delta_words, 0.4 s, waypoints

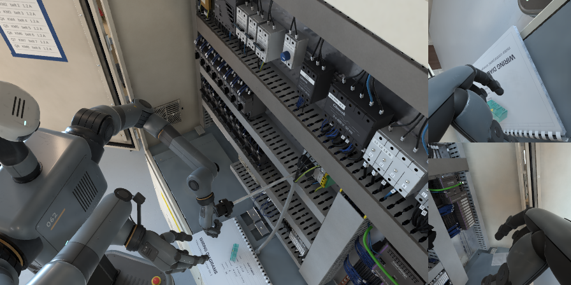R -67 818 330, 71 64 30, 51 -17 -85, 40, tips 16 8 123, 27 85 125, 6 44 75, -13 41 67. L 3 1173 564, 69 72 -5, 48 -41 78, 47, tips 16 -3 124, 27 -90 125, 6 -43 74, -13 -40 66. Camera 1974, -2 77 64, 100 2 0

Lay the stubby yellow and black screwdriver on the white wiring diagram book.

R right 0 open 1t500500500i500500500m500500500r500500500 L left 21 down 2 away 58 tipaway 22 cw 12 tipleft 3 close 9t501495500i500504500m500500501r500500501
